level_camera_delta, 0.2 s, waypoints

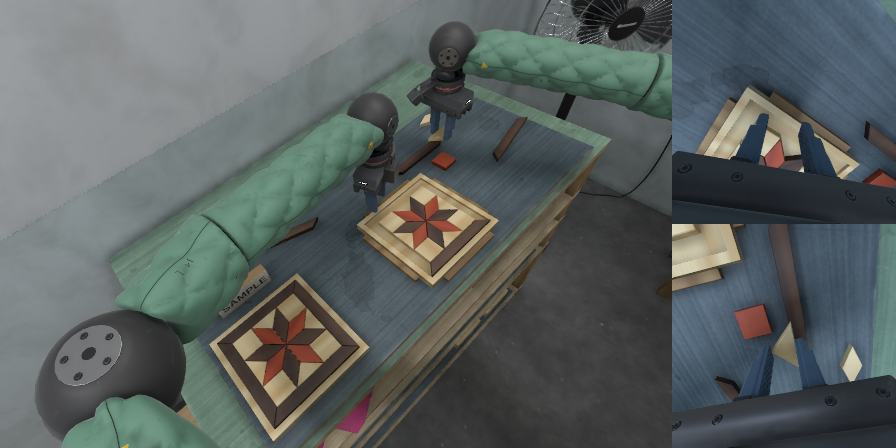R 180 588 706, 0 100 1, -67 0 74, 28. L 11 595 515, 0 100 0, 42 0 91, 37. Camera 668, -10 79 60, 99 13 0

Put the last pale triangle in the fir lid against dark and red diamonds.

R478500459500498500491 L452500489500481500500
